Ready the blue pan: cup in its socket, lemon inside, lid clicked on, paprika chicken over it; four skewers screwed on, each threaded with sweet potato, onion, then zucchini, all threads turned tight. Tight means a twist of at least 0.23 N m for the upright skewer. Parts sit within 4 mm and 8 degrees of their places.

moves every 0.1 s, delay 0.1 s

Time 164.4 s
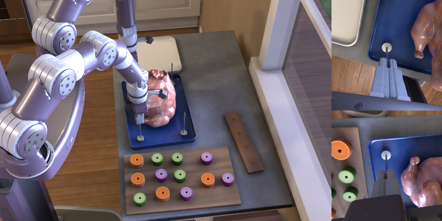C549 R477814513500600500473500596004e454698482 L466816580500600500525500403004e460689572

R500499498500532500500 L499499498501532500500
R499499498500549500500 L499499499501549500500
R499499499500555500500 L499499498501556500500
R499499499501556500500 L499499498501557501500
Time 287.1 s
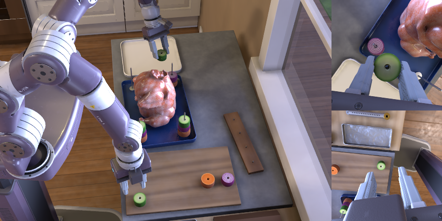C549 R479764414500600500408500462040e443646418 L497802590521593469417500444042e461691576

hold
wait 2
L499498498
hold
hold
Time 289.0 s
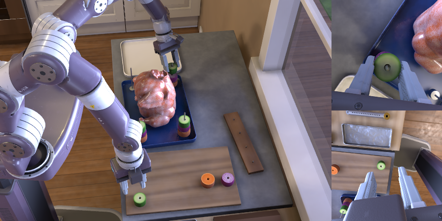C549 R479764414500600500408500462040e443646418 L508820587520593468417499445042e469711575

L499507499
hold
hold
hold
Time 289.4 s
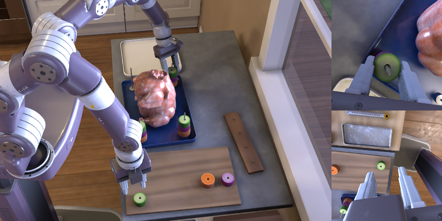C549 R478764414500600500408500462040e443646418 L508823587521593469417500444042e469713575

L499499500500500500518
hold
hold
L499498499
L499491499
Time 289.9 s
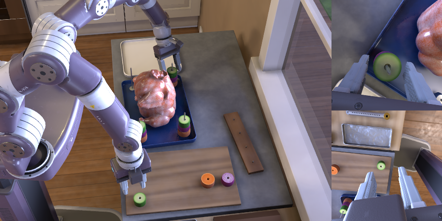C549 R478764414500600500408500462040e443646418 L508823587521593469417500444060e469713575

L500479498
L507474489
L520480475500501500500
L529490462
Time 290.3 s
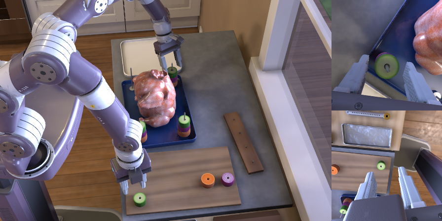C549 R478764414500600500408500462040e443646418 L510816584521593469417500444060e471705572

L534499453500501500500
L534504448500502500500
L532507446
L529508445499502499500
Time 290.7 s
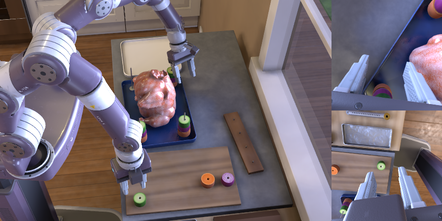C549 R479764414500600500408500462040e443646418 L525816564519593469416500446060e482705558

L527508444
L525508442500502499500
L523508440500502499500
L520507440
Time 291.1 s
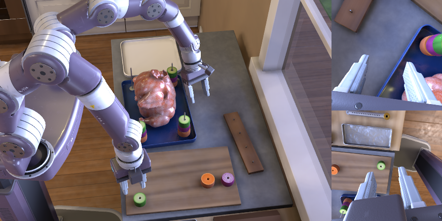C549 R478764414500600500408500462040e443646418 L536820540519593468414500449060e490709543

L516507439499502499500
L513507439
L510506438500502500500
L506506437500502500500
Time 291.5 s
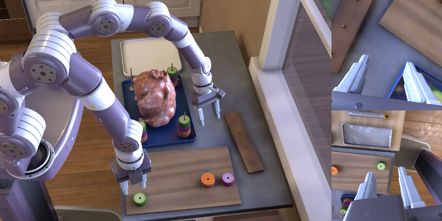C549 R478764414500600500408500462040e443646418 L543823515518593468413500451060e494712526

L503505436499502499500
L498505437
L493505438499501500500
L489506441499502500500
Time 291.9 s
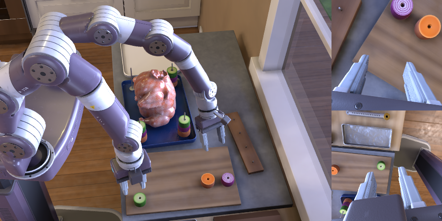C549 R478764414500600500408500462040e443646418 L544826488518593468412500453060e495715508

L486508447
L487507458
L489506470
L493504483
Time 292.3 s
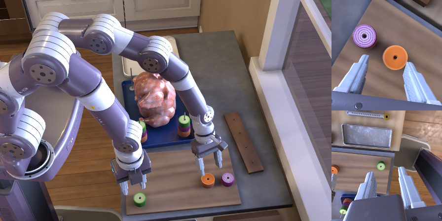C549 R478764413500600500408500462040e443646418 L539829467517593467411500454060e492717496

hold
hold
L499499501
hold
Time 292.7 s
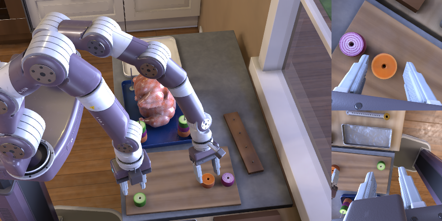C549 R478764414500600500408500462040e443646418 L538830464517593467411500454060e492718494

hold
hold
L499499502
hold
hold
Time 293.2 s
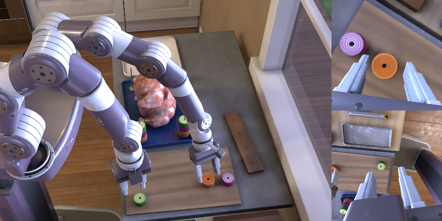C549 R478764414500600500408500462040e443646418 L538830464517593467411500454060e492718495

hold
L499506502
L499513503501501499500
L499514503
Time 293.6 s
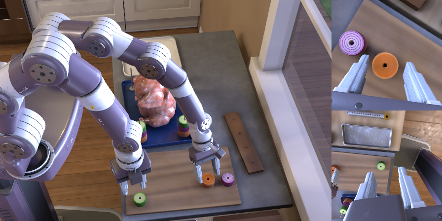C549 R478764414500600500408500462040e443646418 L538833465517593467411500455060e492721495

L499512501500500500500
L499510501
L499508501
hold
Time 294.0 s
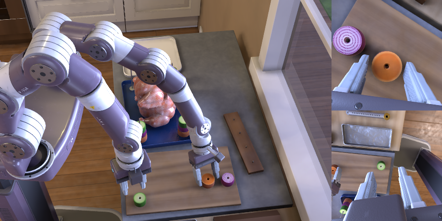C549 R478764414500600500408500462040e443646418 L538838465517593467411500455060e491726495

L499501500
hold
hold
L499498501500500499497
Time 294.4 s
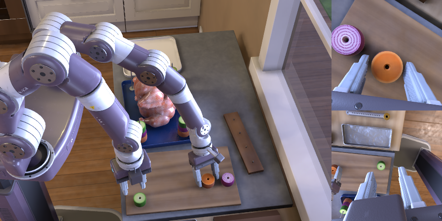C549 R478764414500600500408500462040e443646418 L538838465517593467411500455060e491727495

hold
L499499500500500500497
hold
L499499501500500500497
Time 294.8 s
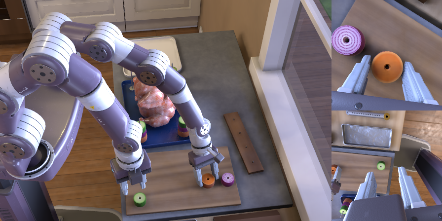C549 R478764414500600500408500462040e443646418 L538838465517593467411501455054e491727495

L499499501
L499499501500500500497
hold
L499499500500500500497
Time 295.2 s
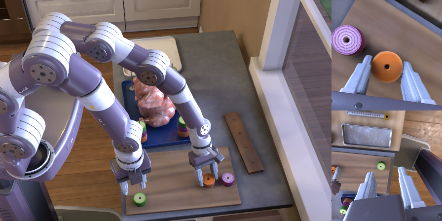C549 R478764414500600500408500462040e443646418 L538838465517593467411501455049e491727495

hold
L499496500
L498484501
L496469501500501500500
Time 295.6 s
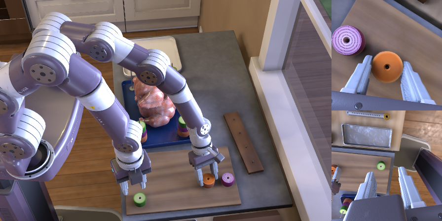C549 R479764414500600500408500462040e443646418 L538836465517593467411501455049e491724495

L488455504500503500500
L478447508500505500500
L467449514500506500500
Re500500500 L459454518500507501500e486445512
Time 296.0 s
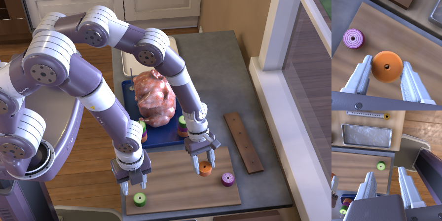C549 R478764413500600500408500462040e443646418 L530816468516593466408502460049e488701497

L454460523500509501500
L451466527500509501500
L450472530500509501500
L449475533500510501500
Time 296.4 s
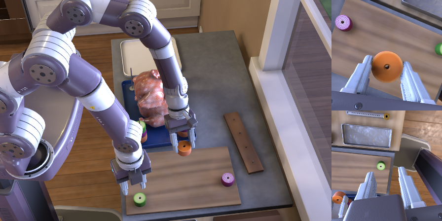C549 R478764414500600500408500462040e443646418 L511801479512593464404502472049e479682505

L450478536500510501500
L451481538500510501500
L452485541500510502500
L453487543501511502500
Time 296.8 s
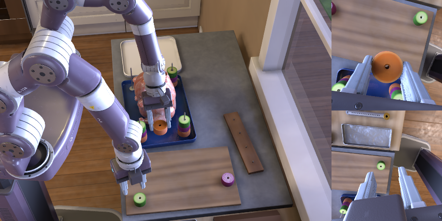C549 R478764414500600500408500462040e443646418 L491792495507592463401501486049e468672517

L456490546501511501500
L458492549501511501500
L461494551501510501500
L464496553501510501500
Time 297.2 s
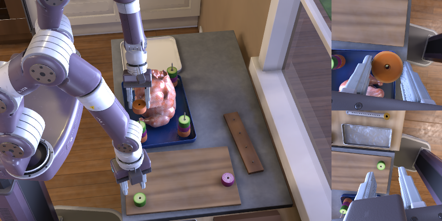C549 R478764414500600500408500462040e443646418 L474788515501593462400502501049e460667533

L467500556501510501500
L471502558501510501500
L476505560501510501500
L480507561501510501500
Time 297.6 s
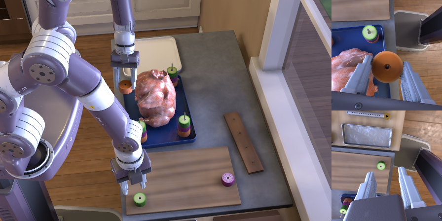C549 R478764414500600500408500462040e443646418 L462789540496592462401502515049e454668552

L486509561501510502500
L491511562502509502500
L496514561502508501500
L500516560501508500500
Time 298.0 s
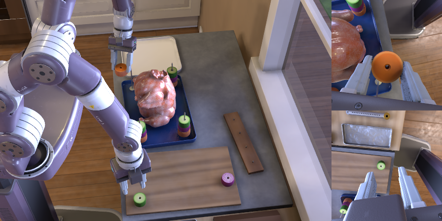C549 R478764414500600500408500462040e443646418 L459794566490592463404501528049e451675567

L503516555501507500500
L505515549502506501500
L505512537502504501500
L503508524501502500500
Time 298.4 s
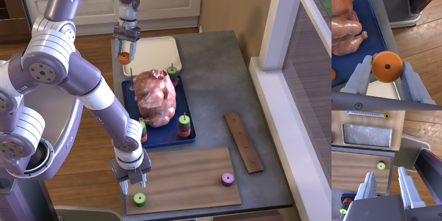C549 R478764414500600500408500462040e443646418 L461800586487592464407501536049e451687577

L501504511
hold
hold
hold
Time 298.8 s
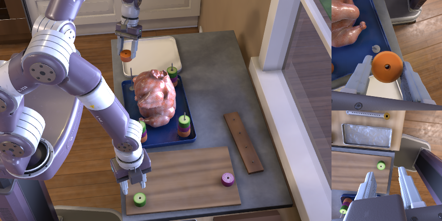C549 R478764414500600500408500462040e443646418 L461802589487593465407501537049e451689578

hold
L499499500
L502499494
L508499482501500501500
L510502476
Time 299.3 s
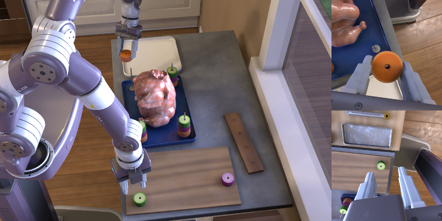C549 R478764414500600500408500462040e443646418 L462802588487593465407500537049e453688576

L509507478
L506511486
L502514494
L500519499
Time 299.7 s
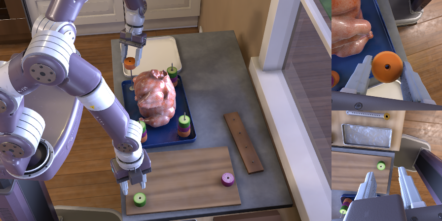C549 R479764414500600500408500462040e443646418 L466806580486593466407499537049e457691575

L499527500
L499534500
L499539499
L499539499
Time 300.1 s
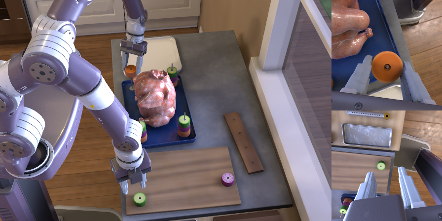C549 R478764414500600500408500462040e443646418 L466819580486593465407499537049e458704577

L499537500
L499531500
L499522500
L499512500
